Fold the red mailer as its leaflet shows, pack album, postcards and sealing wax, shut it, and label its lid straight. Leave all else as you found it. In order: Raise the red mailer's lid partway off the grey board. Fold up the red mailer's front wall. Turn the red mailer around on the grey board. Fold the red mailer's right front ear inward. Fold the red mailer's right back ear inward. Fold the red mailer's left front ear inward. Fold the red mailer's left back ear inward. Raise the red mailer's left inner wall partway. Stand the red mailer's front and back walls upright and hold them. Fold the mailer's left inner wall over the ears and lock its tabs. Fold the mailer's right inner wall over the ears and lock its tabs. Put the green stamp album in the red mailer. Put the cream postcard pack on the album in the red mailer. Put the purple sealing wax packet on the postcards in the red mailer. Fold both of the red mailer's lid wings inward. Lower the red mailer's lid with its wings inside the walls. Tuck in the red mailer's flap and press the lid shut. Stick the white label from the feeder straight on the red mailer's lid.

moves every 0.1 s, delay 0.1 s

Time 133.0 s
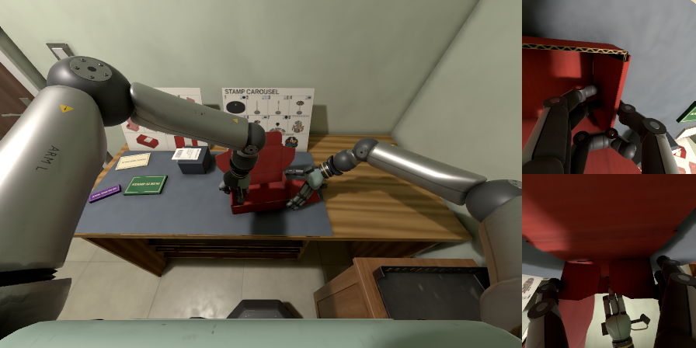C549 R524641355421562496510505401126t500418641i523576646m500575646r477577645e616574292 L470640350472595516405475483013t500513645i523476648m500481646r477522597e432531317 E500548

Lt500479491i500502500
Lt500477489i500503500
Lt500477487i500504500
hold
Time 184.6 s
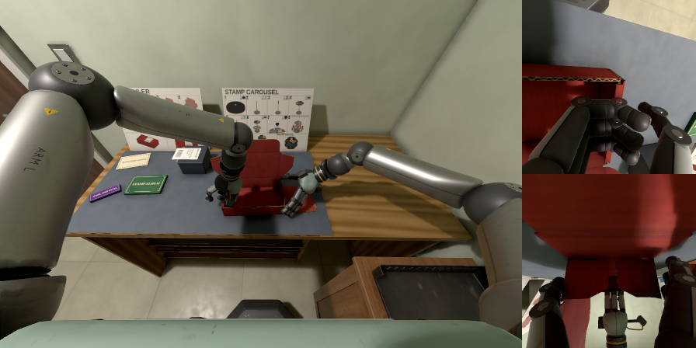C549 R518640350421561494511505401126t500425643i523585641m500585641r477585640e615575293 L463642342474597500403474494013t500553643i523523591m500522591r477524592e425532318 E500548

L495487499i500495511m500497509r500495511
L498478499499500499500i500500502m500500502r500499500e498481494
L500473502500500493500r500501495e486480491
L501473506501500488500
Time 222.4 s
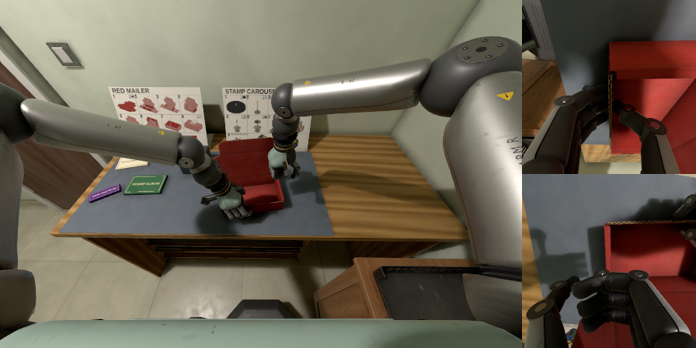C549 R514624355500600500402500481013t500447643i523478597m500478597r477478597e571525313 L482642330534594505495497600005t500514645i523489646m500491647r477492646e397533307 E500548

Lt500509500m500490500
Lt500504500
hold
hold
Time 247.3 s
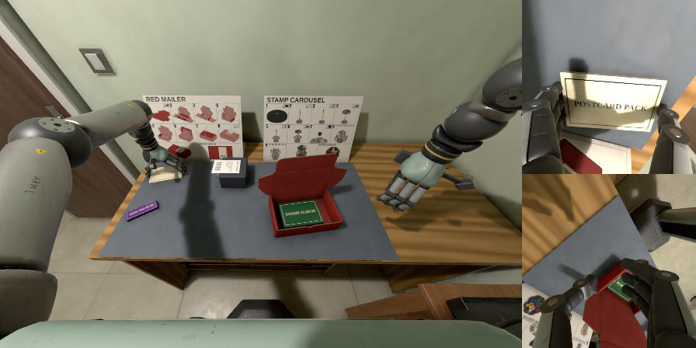C549 R589602320486599498447491416035t500473645i523526647m500526647r477526647e635527257 L390648384502600500403502478126t500579643i523428647m500428646r477428646e401552312 E500548

L501458497
L504454495
L509461491
L523473482500501500500
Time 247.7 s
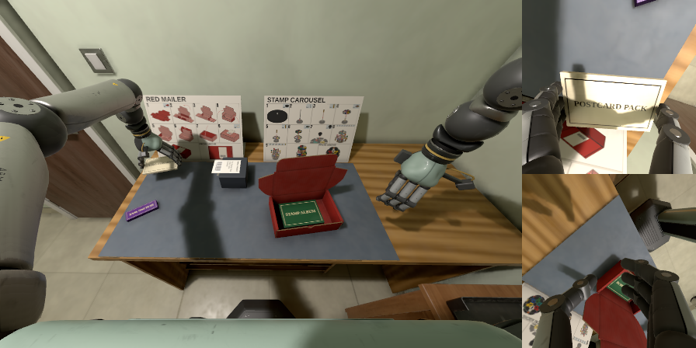C549 R589602320486599498447491416035t500473645i523526647m500526647r477526647e635527257 L391633383502600501403502478126t500579643i523428647m500428646r477428646e398542310 E500548

L537484473
L548490466500501500500
L553495463500501500500e487487487
L556497462499502500500
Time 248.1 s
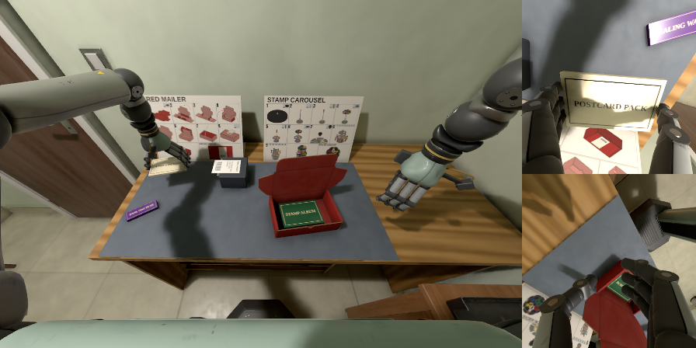C549 R589602320486599498447491416035t500473645i523526647m500526647r477526647e635527257 L409624371502600501402502479126t500579643i523428647m500428646r477428646e388535302 E500548

L557498461
L556498462499501499500e505489500
L556498462500501499500e511487504
L556497462500502499500e514493508
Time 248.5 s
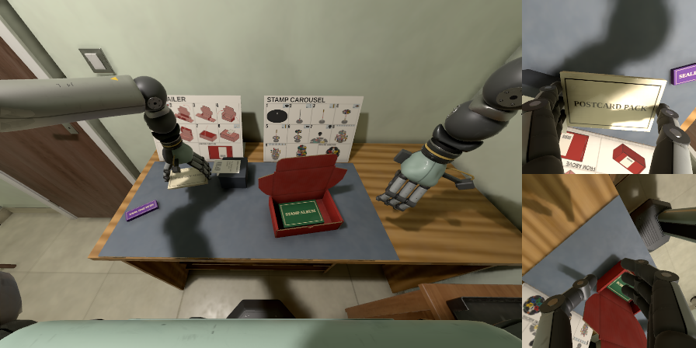C549 R589602320486599498447491416035t500473645i523526647m500526647r477526647e635527257 L434623355502600501402502481126t500579643i523428647m500428646r477428646e386529299 E500548

L555498462e517497511
L556498461499501500500e522497514
L556498462499501500500e527496516
L556498462e534492516
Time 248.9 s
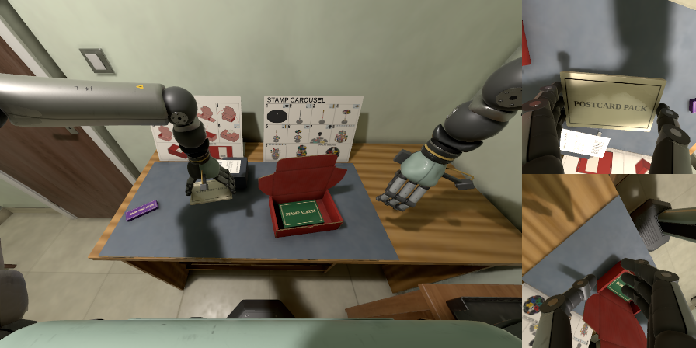C549 R589602320486599498447491416035t500473645i523526647m500526647r477526647e635527258 L458622338502600501402502483126t500579643i523428647m500428646r477428646e394527304 E500548

L555497463500501499500e541485514
L555497466500502499500e545488514
L557498469e550495515
L559500483
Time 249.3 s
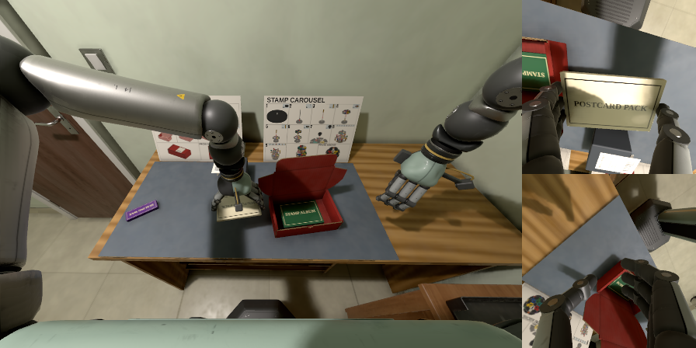C549 R589602320486599498447491416035t500473645i523526647m500526647r477526647e635527258 L483622323502600501401502485126t500579643i523428647m500428646r477428646e411522310 E500548

L560501498500501500500
L562502508
L563502514e562506502
L564502516500500499500e563507497
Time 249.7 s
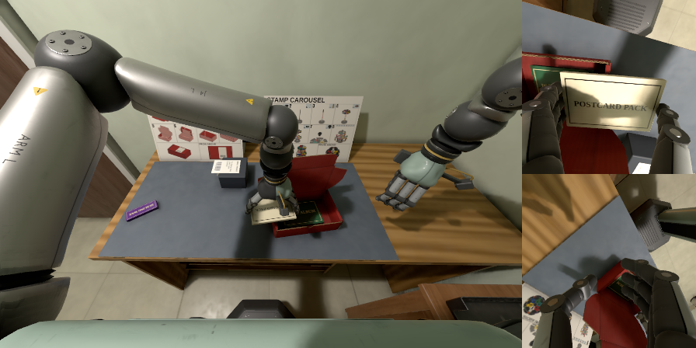C549 R588602320486599498447491416035t500473645i523526647m500526647r477526647e635527258 L511623322501600500401502486126t500579643i523428647m500428646r477428646e437523315 E500548

L560503515e561510493
L545512512e548515494
L525523509e530522498
L509532507m500511503e516526502
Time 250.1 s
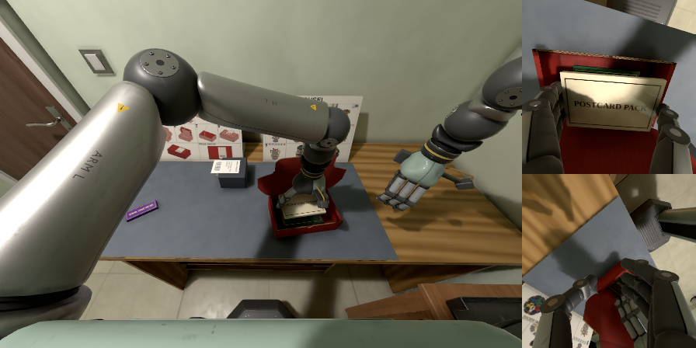C549 R588602320486599498447491416035t500473645i523526647m500526647r477526647e634527258 L533627328501600500401501486126t500579643i523427647m500428646r477428646e462528313 E500548

L500535505e507527504
L498528503e504521503
L499520500e505514501
L499514499
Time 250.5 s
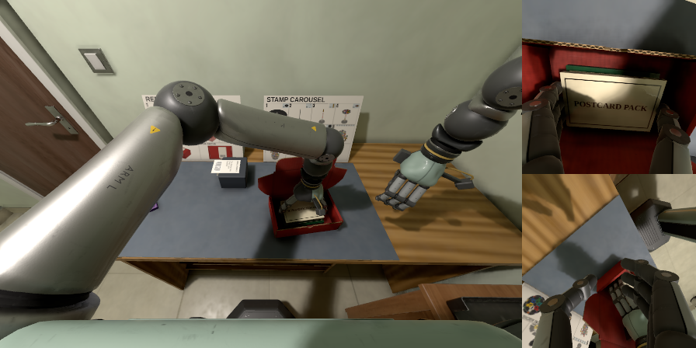C549 R588602320486599498447491416035t500473645i523526647m500526647r477526647e634527258 L535640330502600500401502486126t500579643i523428647m500428646r477428646e467538314 E500548

L499512498
L498507499
hold
hold
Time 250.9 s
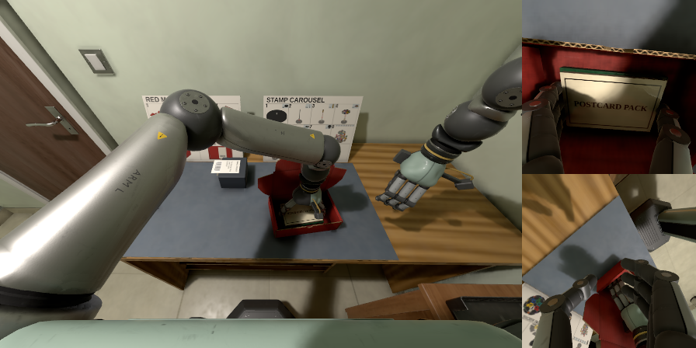C549 R588602320486599498447491416035t500473645i523526647m500526647r477526647e634527258 L535645331502600500401502486126t500579643i523427647m500428646r477428646e468541314 E500548

hold
Lt500491504i500504502m500505502r500504502
Lt500499500i500500501m500500501r500500501
Lt500501500i500499500m500499500r500499500
hold
Lt500501500i500500499m500500501r500500501
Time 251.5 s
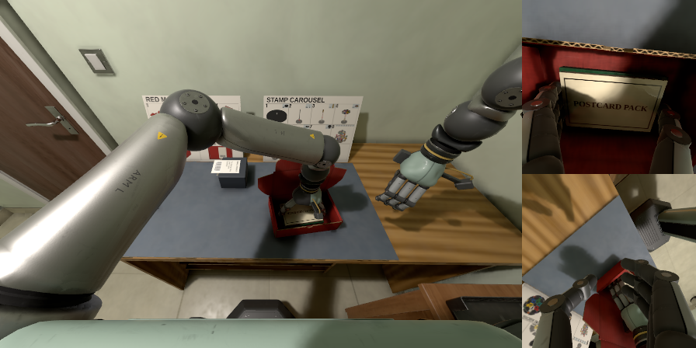C549 R588602320486599498447491416035t500473645i523526647m500526647r477526647e634527258 L535645331502600500401502486126t500582642i523425646m500426646r477425646e468541314 E500548

Li500499500m500499500r500499500
Lt500503498i500496498m500496498r500496498
Lt500505496i500492495m500491494r500492494
Lt500508494i500491494m500488493r500488492
Lt500504497m500492495r500492495
Lm500497498r500496498
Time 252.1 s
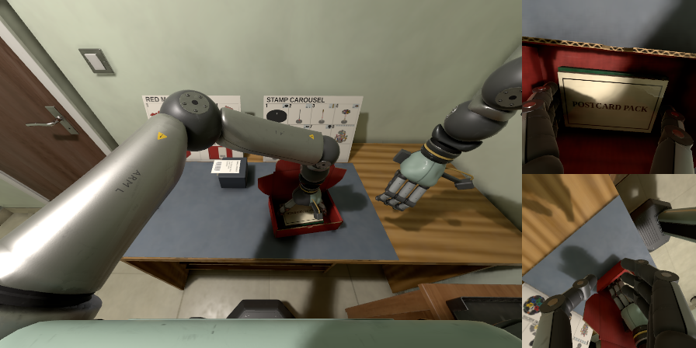C549 R588602320486599498447491416035t500473645i523526647m500526647r477526647e634527258 L535645331502600500401502486126t500586639i523419642m500418642r477418642e467541314 E500548

Lt500499501
Lt500499501
Lr500501500
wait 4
L498499499
hold
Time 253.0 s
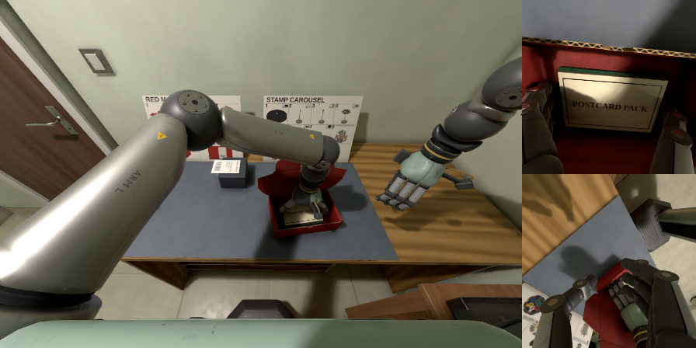C549 R588602320486599498447491416035t500473645i523526647m500526647r477526647e634527258 L535645331502600500401502486126t500587638i523415640m500415640r477415640e467541314 E500548

hold
hold
L499480496t500494503i500503502m500504502r500503502
L499461492t500491505i500507504m500508504r500506504
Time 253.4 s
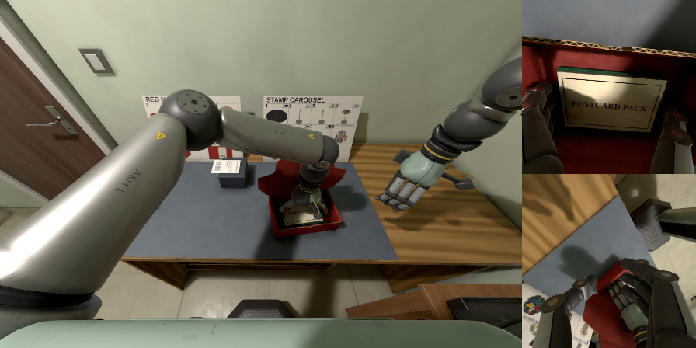C549 R588602320486599498447491416035t500473645i523526647m500526647r477526647e634527258 L535644330502600500401502486126t500587638i523415640m500415640r477415640e467541314 E500548

L498454489t500488506i500510506m500510506r500509506
L493457485t500490505i500511505m500510505r500511505
L474466481t500491503i500510503m500509503r500512503e472475501
L454477478i500510502m500510502r500512502e455479504
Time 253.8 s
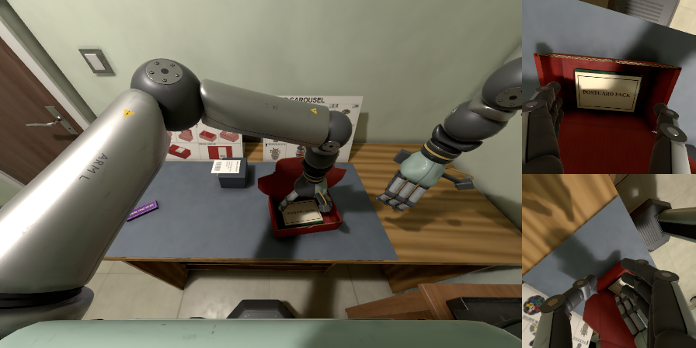C549 R588602320485599498447491416035t500473645i523526647m500526647r477526647e634527258 L533625325502600501401503486126t500576644i523425645m500425645r477425645e462530314 E500548

L440483476t500495501i500510501m500510501r500509501e444478502
L434487476499501500500t500497500i500510500m500510500r500509500e441476496
L430490481499504500500t500496500i500511500m500511500r500510500e438482492
L429493489499509501500t500493500i500511500m500511500r500511500
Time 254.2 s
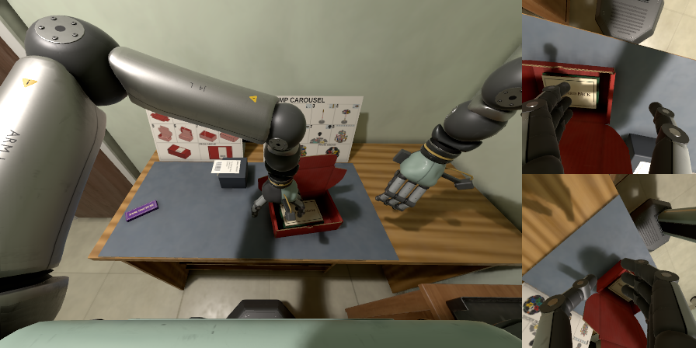C549 R588602320486599498447491416035t500473645i523526647m500526647r477526647e635527258 L507618316503600501401503487114t500570645i523438647m500438647r477438647e439520314 E500548

L426496500500515501500t500491500i500511500m500511500r500511500
L424499509500519501500t500490500i500511500m500511500r500511500e432498479
L422500513499521501500t500490500i500511500m500511500r500512500e434500473
L423500513499521501500t500490499i500511500m500512500r500512500e439504469
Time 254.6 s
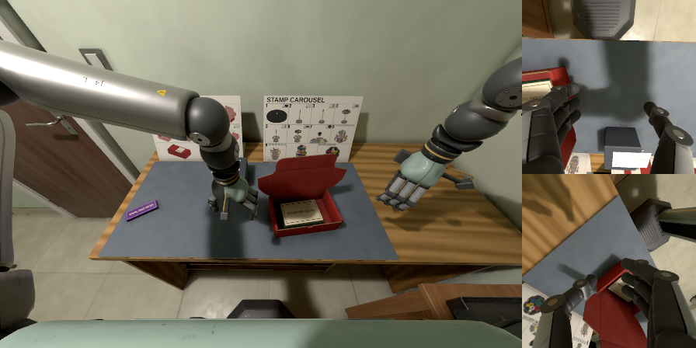C549 R588602320485599498447491416035t500473645i523526647m500526647r477526647e635527258 L478617317503600501400503507095t500562645i523450646m500449647r477449647e408517307 E500548

L423500513500521501500t500490499i500510500m500510500r500510500e443507465
L424499513501522501500t500490499i500505500m500505500r500505500e449508462
L424499513501522502500t500489500i500504500m500504500r500503500e455510462
L425499514500521501500t500489500m500502500e463512464
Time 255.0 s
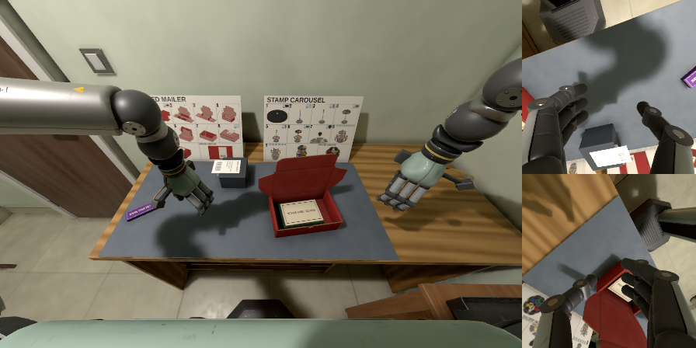C549 R589602320485599498447491416035t500473645i523526647m500526647r477526647e635527258 L441617324502600500410502542071t500550645i523461647m500461647r477461647e382520291 E500548

L424500514500521501500t500499500r500502500e468513465
L424500514501522502500t500490499i500507499m500507499r500507499e475513469
L423499514501522502500t500498500i500501500m500501500r500501500e481512474
L425500514501521502500t500495500m500499500
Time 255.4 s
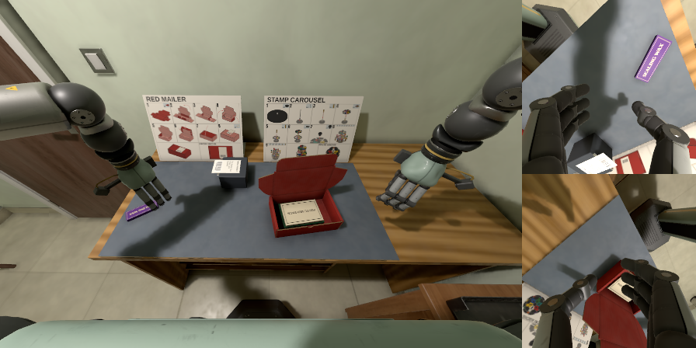C549 R589602320486599498447491416035t500473645i523526647m500526647r477526647e635527258 L408617331501600500428501569059t500542645i523465646m500465646r477465646e366525275 E500548

L439509512501517501500
L456520509500513501500
L475533505500508502500i500499500
L491539502
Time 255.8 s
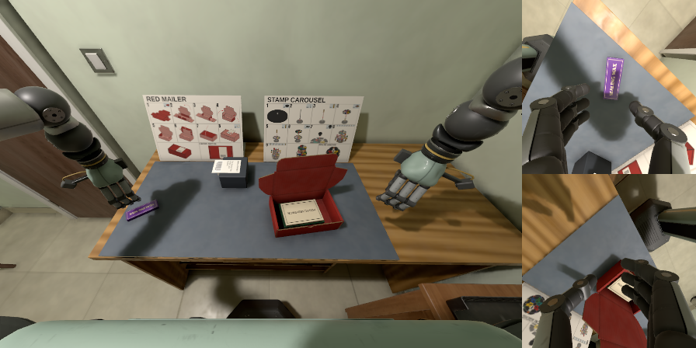C549 R589602320486599498447491416035t500473645i523526647m500526647r477526647e636527258 L384623336501600499446501584058t500540645i523464646m500463647r477464647e361531268 E500548

L499526500
hold
L501499499
hold
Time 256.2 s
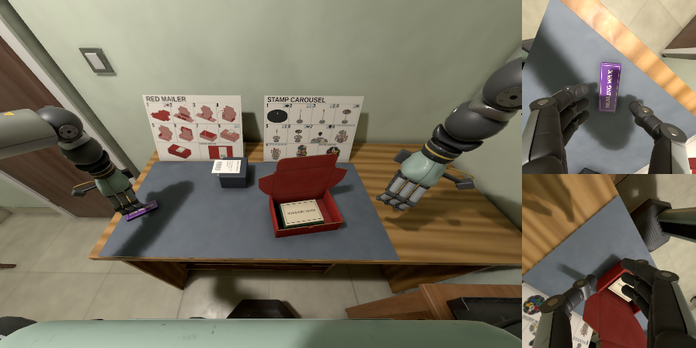C549 R589602320486599498447491416035t500473645i523526647m500526647r477526647e635527258 L383633336500600500447500585058t500539645i523463646m500463647r477464647e361535270 E500548

hold
hold
hold
L501499500
hold
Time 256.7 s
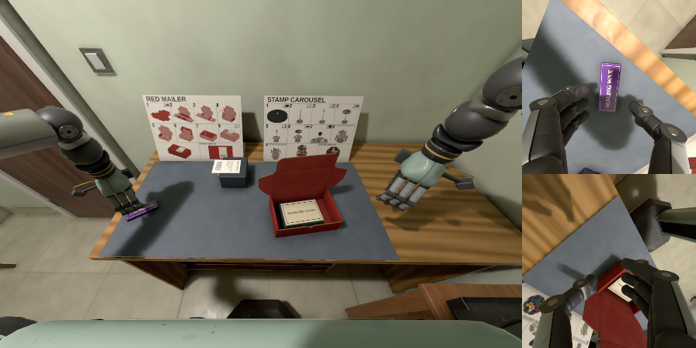C549 R589602320486599498447491416035t500473645i523526647m500526647r477526647e635527258 L383633336500600500447500585058t500539645i523463646m500463647r477464647e361535270 E500548

L501499499
hold
hold
L500515498e499514504
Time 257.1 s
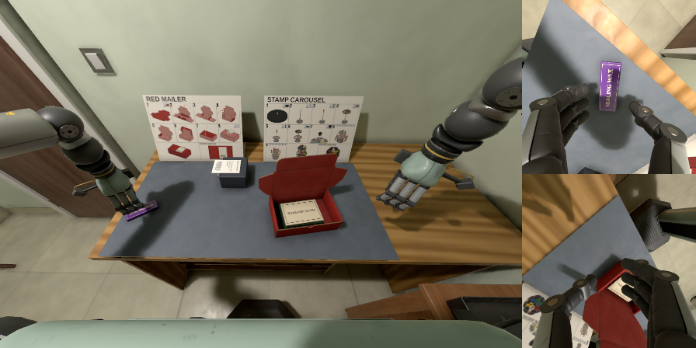C549 R589602320486599498447491416035t500473645i523526647m500526647r477526647e635527258 L383633336500600500447500585058t500539645i523463646m500463647r477464647e361535270 E500548

L500530498e498521505
L500529498e499519505
L500520500e500513504
L500516499
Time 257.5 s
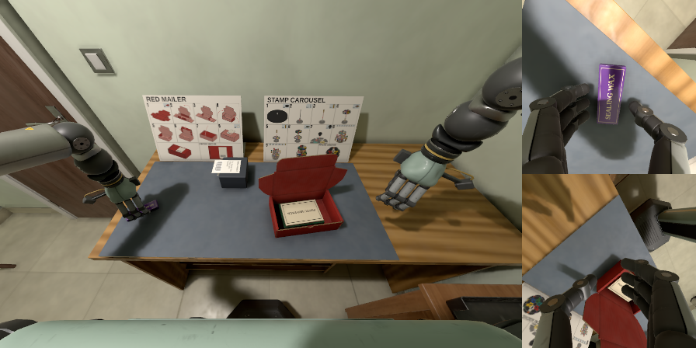C549 R589602320486599498447491416035t500473645i523526647m500526647r477526647e635527258 L384644335500600499447500585058t500539645i523463646m500463647r477464647e361542272 E500548

L501513499
L501507499
hold
hold
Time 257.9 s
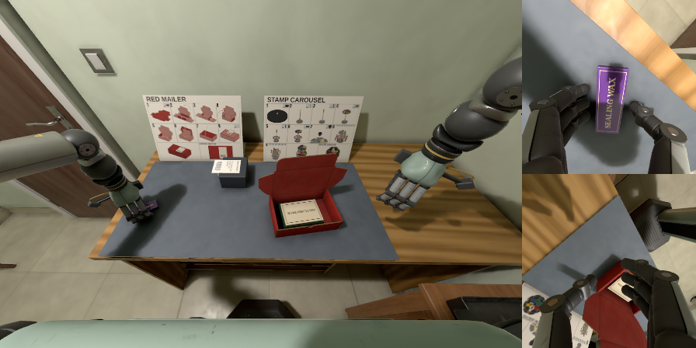C549 R589602320486599498447491416035t500473645i523526647m500526647r477526647e635527258 L383648336500600500447500585058t500539645i523464646m500463646r477464646e361544273 E500548

Lr500499500
Lt500498500i500501500m500501500r500501500
L500502499t500495500i500505500m500505500r500505500
Lt500491500i500509500m500509500r500509500
Lt500488500i500512500m500512500r500512500
Lt500488500i500512500m500512500r500512500
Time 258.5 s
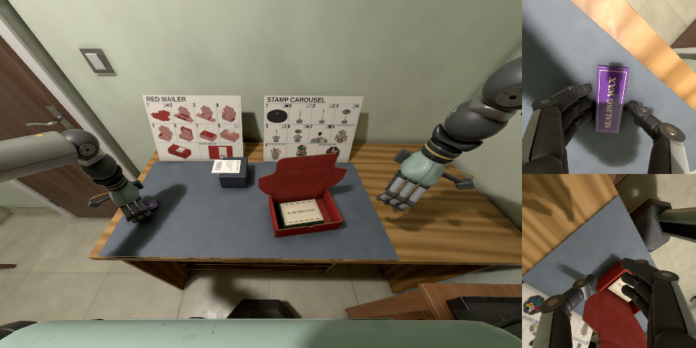C549 R589602321486599498447491416035t500473645i523526647m500526647r477526647e635527258 L383647336500600500447500585050t500536645i523468646m500468646r477468646e361544273 E500548

L499502498t500488500i500510500m500511500r500510500
Lt500495500i500504500m500504500r500504500
L500501497t500497499i500501500m500500499r500501500
L499494497t500491497i500503499m500502499r500503499
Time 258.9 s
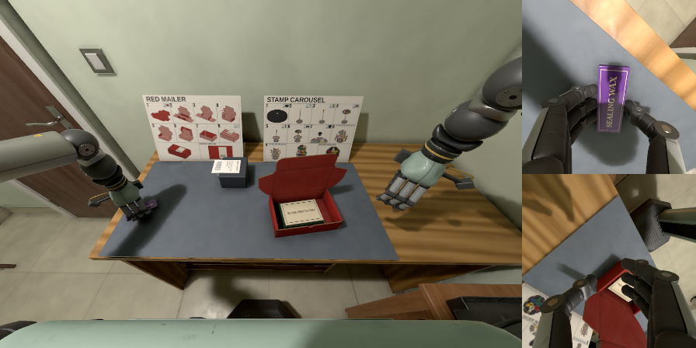C549 R589602320486599498447491416035t500473645i523526647m500526647r477526647e635527258 L383647336500600500447499585037t500530646i523476647m500476647r477476647e361544273 E500548

L499485498t500485495i500506498m500506498r500506498
L500470499t500484495i500508498m500507498r500508498
L502459498m500508499
L506458497t500485496m500508498
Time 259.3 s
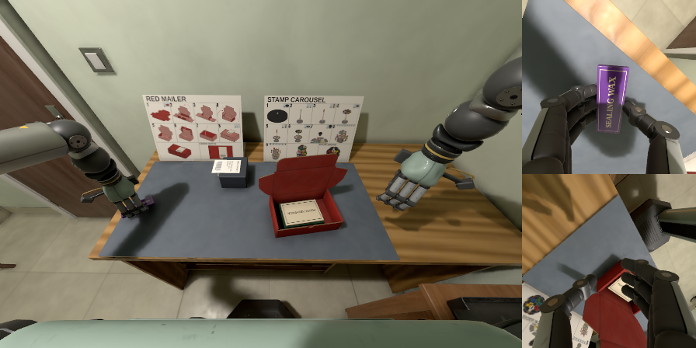C549 R589602320486599498447491416035t500473645i523526647m500526647r477526647e635527258 L383638335500600500447500585035t500528644i523476647m500476646r477476647e360543270 E500548

L513464497500501500500
L531474495500503500500i500508498r500508498e505486506
L547485492500505500500e509485513
L559492490499506500500
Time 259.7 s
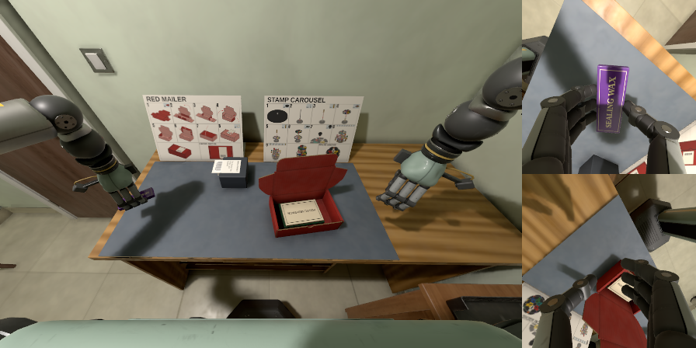C549 R589602320486599498447491416035t500473645i523526647m500526647r477526647e636527258 L393625334500600501450499586034t500528644i523476647m500476646r477476647e360538270 E500548

L564496489499507500500e519482527
L565497488500507500500e524480530
L565497488500507500500e528482533
L565498488500507499500
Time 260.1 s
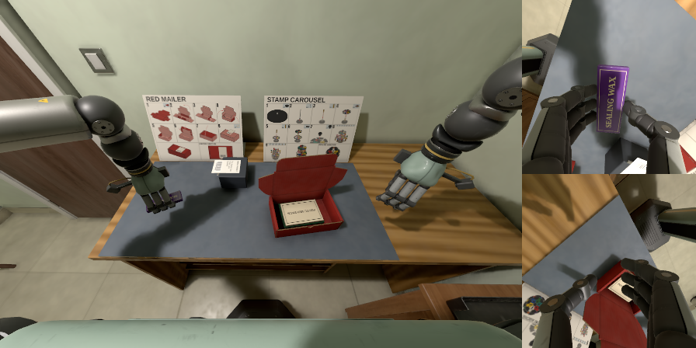C549 R589602320486599498447491416035t500473645i523526647m500526647r477526647e635527258 L421623329499600500459499591034t500528644i523476647m500476646r477476647e368530280 E500548

L566498489500507499500
L565497489500506499500
L565497489500506499500e547490535
L564497488500507500500e551489533
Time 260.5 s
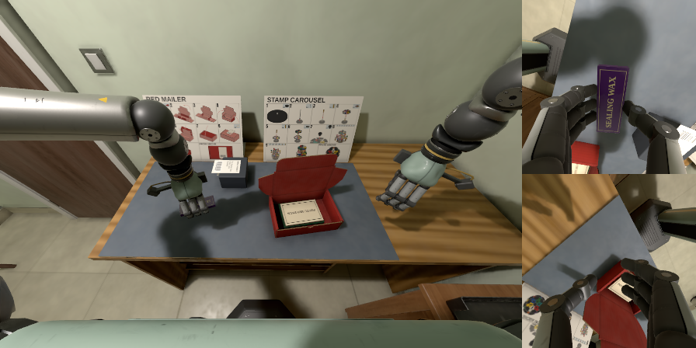C549 R589602320486599498447491416035t500473645i523526647m500526647r477526647e635527258 L450623324500600500468500595034t500528644i523476647m500476646r477476647e384525296 E500548

L565497488500507499500e555492530
L565497489500506499500
L565498491500506499500
L563499497500505499500
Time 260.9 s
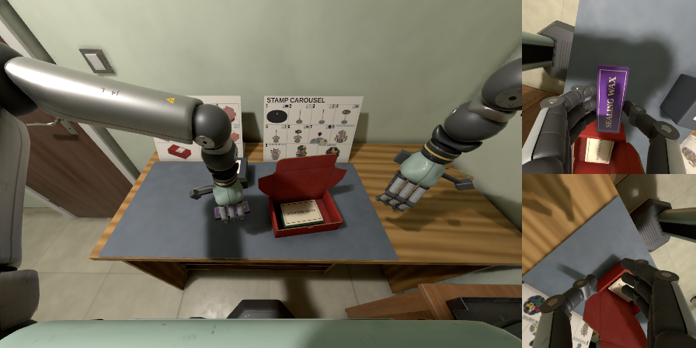C549 R589602320486599498447491416035t500473645i523526647m500526647r477526647e635527258 L479622319499600500478500597034t500528644i523476647m500476646r477476647e408522309 E500548

L563500503500504499500e562500512
L562501509500503500500e562501507
L562501514500502500500
L562502515500502499500
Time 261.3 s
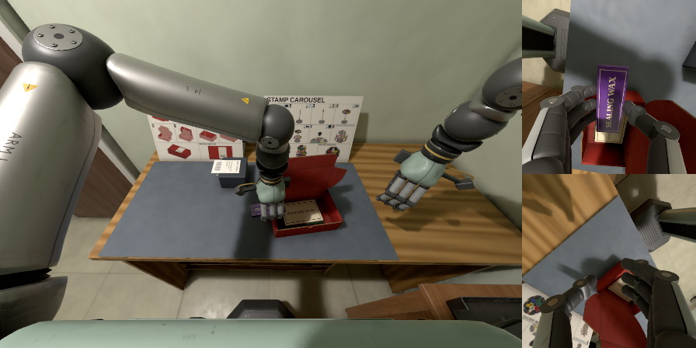C549 R588602320486599498447491416035t500473645i523526647m500526647r477526647e635527258 L507622322499600499483500599034t500528644i523476647m500476646r477476647e436522315 E500548

L560504515
L551509513501501499500
L538515510
L520525506501501499500
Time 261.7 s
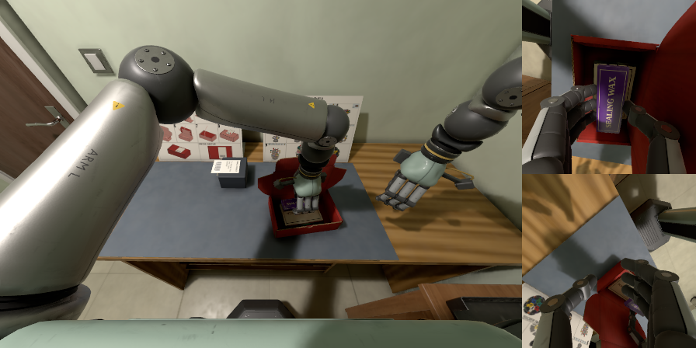C549 R588602320486599498447491416035t500473645i523526647m500526647r477526647e634527258 L532626328499600499485501599034t500528644i523476647m500476646r477476647e461527313 E500548

L505532503
L498528501
L497519500
L498515499
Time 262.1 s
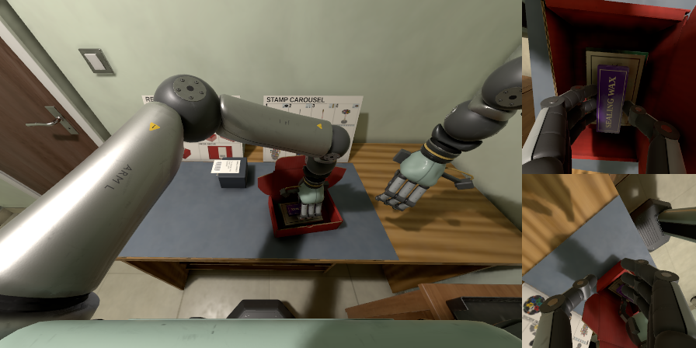C549 R588602320486599498447491416035t500473645i523526647m500526647r477526647e634527258 L535638329500600500486500599034t500528644i523476647m500476646r477476647e469535313 E500548

L499512499
L499506499
hold
L498502499
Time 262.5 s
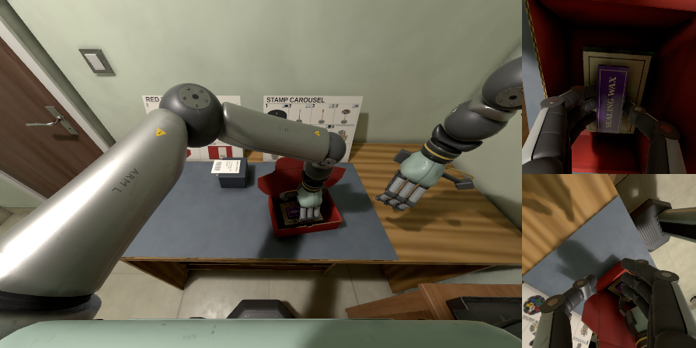C549 R588602320486599498447491416035t500473645i523526647m500526647r477526647e634527258 L535642329500600500486500599034t500528645i523476646m500476646r477476646e469538313 E500548

hold
Lt500489497i500506498m500506498r500506498
Lt500496500i500502500m500502500r500502500
Lt500501500i500499500m500499500r500499500
hold
Lt500501500i500499500m500499500r500499500
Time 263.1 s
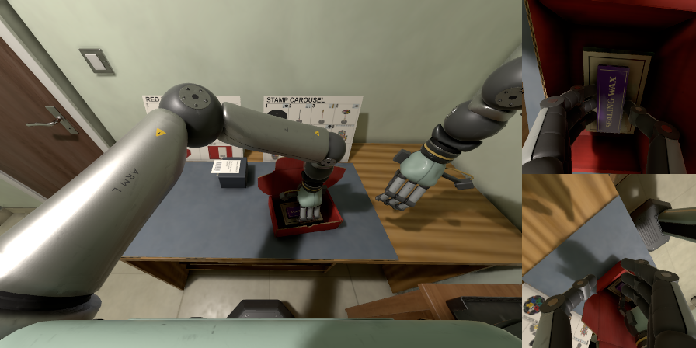C549 R588602320486599498447491416035t500473645i523526647m500526647r477526647e634527258 L536642330500600500486500599037t500530645i523475646m500475646r477475646e469538314 E500548

Lt500501500i500499500m500499500r500499500
Lt500503500i500496500m500497500r500496500
Lt500508500i500490500m500490500r500490500
Lt500509500i500489501m500489501r500488501
Lt500510500i500489501m500489501r500488501
Lt500509500i500491501m500491501r500491501
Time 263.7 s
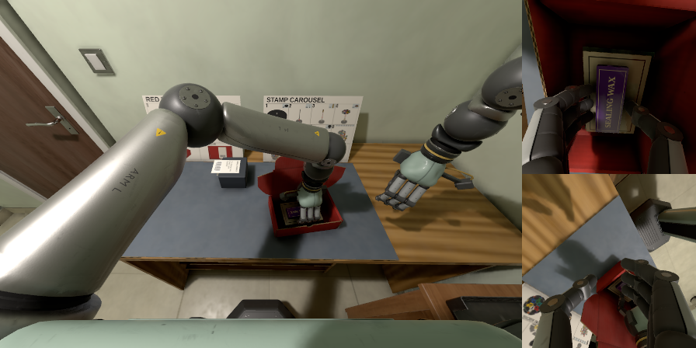C549 R588602320486599498447491416035t500473645i523526647m500526647r477526647e634527258 L536642330500600500486500599048t500534645i523468646m500468646r477468646e469538314 E500548

Lt500508500r500492501
Li500494501m500494501
hold
Lt500503500r500497501
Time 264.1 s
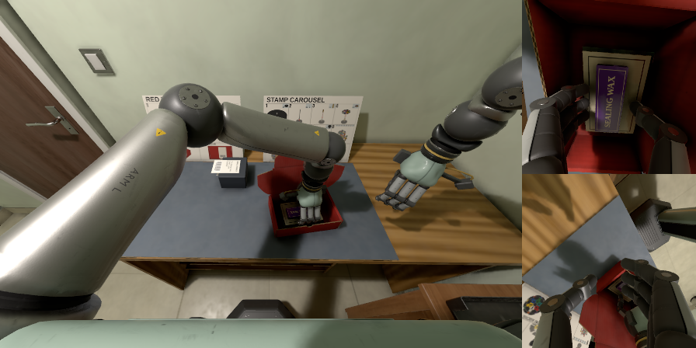C549 R588602320486599498447491416035t500473645i523526647m500526647r477526647e634527258 L536642329500600500486500599059t500540645i523463646m500463647r477463647e469538314 E500548

Lt500501500i500498500m500498500r500498500
Lr500503500
Lt500499500i500499501r500505500
Li500500501m500500501r500505500
Lt500498500
L498497499t500498500i500500501m500501501r500504499
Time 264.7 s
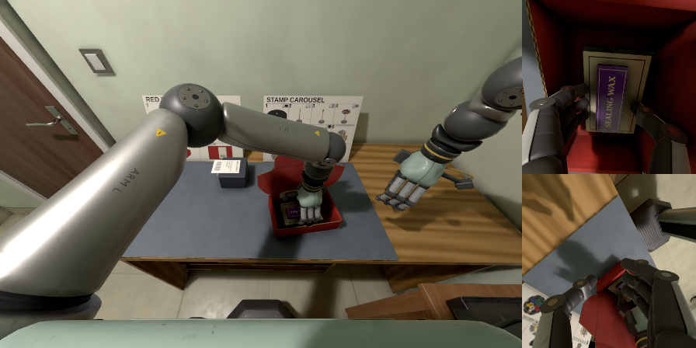C549 R588602320486599498447491416035t500473645i523526647m500526647r477526647e634527258 L536642329500600500486500599060t500541645i523463646m500463646r477463647e469538314 E500548

L498483498t500497500i500501501r500505499
L498467496i500502500m500502500
L498460492r500501500
L491462487t500498500i500502499m500502499r500499500
